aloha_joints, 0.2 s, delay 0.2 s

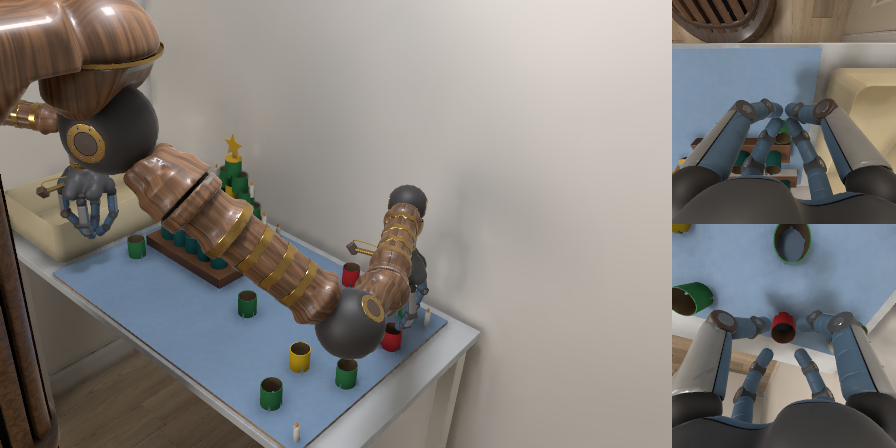R joints 63 51 -87 92 51 -94 52, 661 -378 101, 0 0 -100, 90 -44 0, 56, tips 0 -38 179, 37 0 179, 0 38 179, -37 -1 179. L joints 93 69 -125 138 50 -85 9, 367 339 137, 0 0 -100, -70 71 0, 13, tips 0 16 179, 16 0 178, 0 -16 179, -16 0 179. Torso joints 448. Base. Camera -380 -985 1021, 69 52 -50, 63 -77 7
[1.615, 1.201, -2.174, 2.408, 0.877, -1.482, 0.149, 0.07, 0.000, 0.016, 0.179, 0.016, 0.000, 0.178, 0.000, -0.016, 0.179, -0.016, 0.000, 0.179, 1.104, 0.882, -1.512, 1.606, 0.884, -1.636, 0.912, 0.29, 0.000, -0.038, 0.179, 0.037, 0.000, 0.179, 0.000, 0.038, 0.179, -0.037, -0.001, 0.179, 0.448, 0.000, 0.000, 0.000]

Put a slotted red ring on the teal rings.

[1.615, 1.200, -2.176, 2.406, 0.875, -1.481, 0.148, 0.06, 0.000, 0.016, 0.178, 0.016, 0.000, 0.178, 0.000, -0.016, 0.179, -0.017, 0.000, 0.179, 1.111, 0.875, -1.520, 1.584, 0.871, -1.616, 0.906, 0.29, 0.000, -0.037, 0.179, 0.037, 0.000, 0.179, 0.000, 0.038, 0.179, -0.037, -0.001, 0.179, 0.449, 0.000, 0.000, 0.000]
